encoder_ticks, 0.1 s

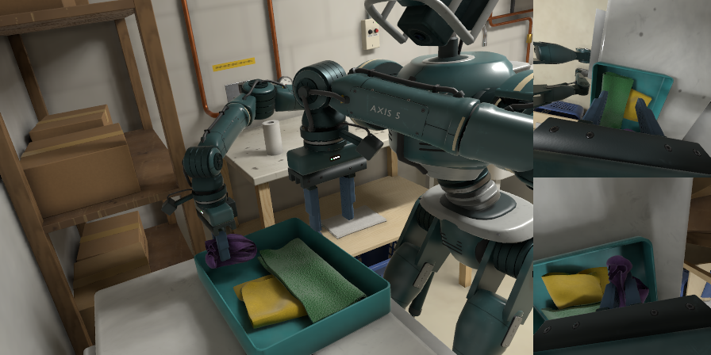R joints 99 16 -108 66 105 -79 45, 565 -91 923, 0 1 -100, 4 -100 -1, 11. L joints 104 40 -82 102 104 -104 -26, 437 159 1071, 1 0 -100, 100 0 1, 49. Torso joints 364. Base. Camera 734 664 1390, -34 -86 -38, -90 41 -14
3177,2232,814,2801,3243,1150,2560,11,3229,2500,1113,3205,3229,867,1754,49,364,0,0,2048

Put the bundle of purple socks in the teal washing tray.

3145,2228,809,2791,3222,1176,2554,6,3229,2500,1113,3205,3229,867,1755,49,365,0,0,2048
